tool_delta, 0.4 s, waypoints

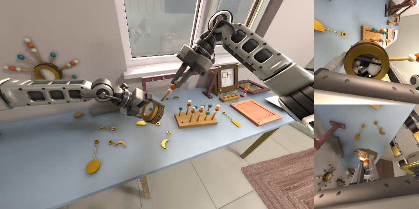R 74 189 364, -55 83 -13, 60 28 -75, 16. L -18 306 333, 73 64 23, 68 -73 -10, 104. Base. Camera 487, 0 63 78, 100 0 0

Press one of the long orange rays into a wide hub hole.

R498500517500500500484 L505517498498501500490 B500500500
